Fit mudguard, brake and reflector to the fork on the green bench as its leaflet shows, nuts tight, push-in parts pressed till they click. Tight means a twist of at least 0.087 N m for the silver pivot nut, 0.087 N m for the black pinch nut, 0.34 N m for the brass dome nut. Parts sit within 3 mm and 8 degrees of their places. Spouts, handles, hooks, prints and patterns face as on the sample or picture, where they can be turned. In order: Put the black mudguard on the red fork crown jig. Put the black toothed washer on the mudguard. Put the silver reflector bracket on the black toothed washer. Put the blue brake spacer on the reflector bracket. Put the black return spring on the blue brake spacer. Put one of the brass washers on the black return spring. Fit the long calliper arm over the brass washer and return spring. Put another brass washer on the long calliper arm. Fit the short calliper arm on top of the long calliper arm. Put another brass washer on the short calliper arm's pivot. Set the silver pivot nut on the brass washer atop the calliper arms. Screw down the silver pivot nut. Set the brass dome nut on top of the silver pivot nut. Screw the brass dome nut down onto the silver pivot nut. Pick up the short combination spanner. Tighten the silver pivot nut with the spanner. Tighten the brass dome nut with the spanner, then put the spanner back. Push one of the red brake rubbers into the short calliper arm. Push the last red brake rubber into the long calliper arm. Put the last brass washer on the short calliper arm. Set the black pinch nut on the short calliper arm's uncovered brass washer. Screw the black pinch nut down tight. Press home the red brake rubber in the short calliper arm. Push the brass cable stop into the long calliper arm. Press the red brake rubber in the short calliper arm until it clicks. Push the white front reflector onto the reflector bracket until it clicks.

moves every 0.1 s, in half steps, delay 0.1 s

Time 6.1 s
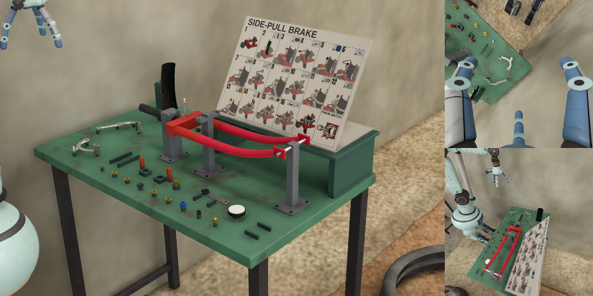C525 R372612660500600500413500549142t500418647i571541647m429541647e361539575

hold
B505499500
B518496500
B532493500
B538491500
B534492500
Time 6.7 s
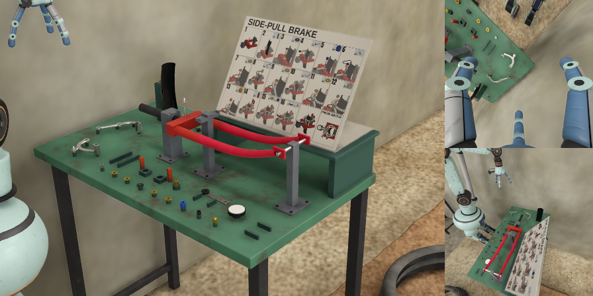C525 R378612667500600500413500549142t500418647i571541647m429541647e366539580

B519495500
hold
hold
hold
hold
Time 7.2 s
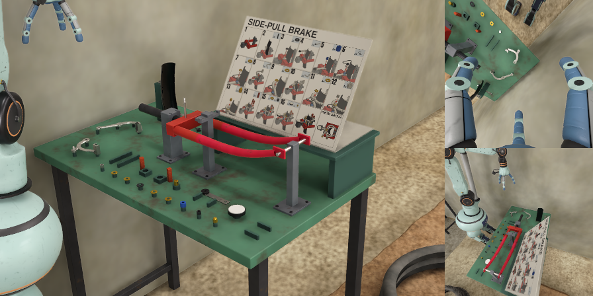C525 R383612672500600500413500549142t500418647i571541647m429541647e372539587

hold
hold
hold
hold
hold
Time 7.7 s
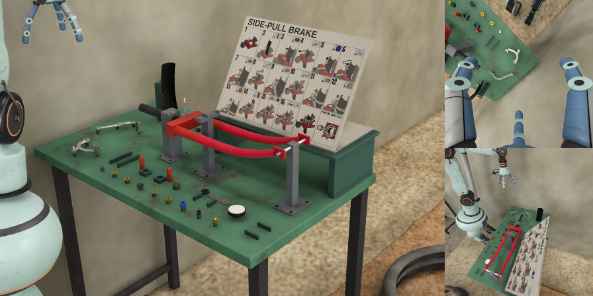C525 R383612672500600500413500549142t500418647i571541647m429541647e372539587

hold
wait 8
R515508512500512500500t500508500i493496500m507496500
R531518526498526499500t500512500i490494500m510494500
R548528545496542501500t500511500i490495500m510495500
R561534556495554502500t500508499i491495499m509495499
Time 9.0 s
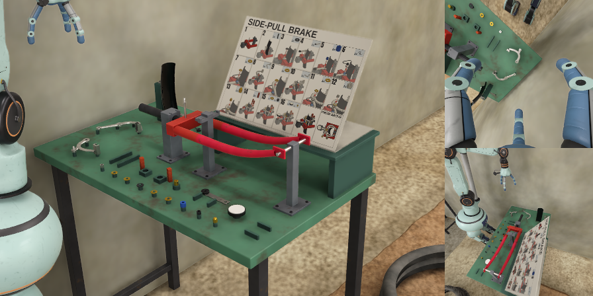C525 R386614675500600500418500557132t500426647i564537647m436537647e372540590

R569538561495562502500t500506500i491495500m509495500
R573540563496568501500t500505500i491494500m509494500
R573542563495570502500t500506500i490494500m510494500
R573542563495572502500t500507500i490494500m510494500
R573542563497572503500t500508500i490494500m510494500
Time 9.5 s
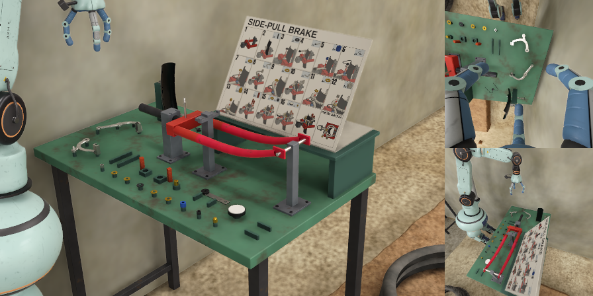C525 R404624691495600495463503593102t500437647i550529647m450529647e380546613

R572542565499570504500t500508500i490494498m510494498
R573540563499570504500t500508500i490494494m510494494
R573542563498570506500t500508500i490494489m510494489
R572542565500570506500t500508500i489494488m511494488
R572542565501570504500t500512494i490495492m510495492
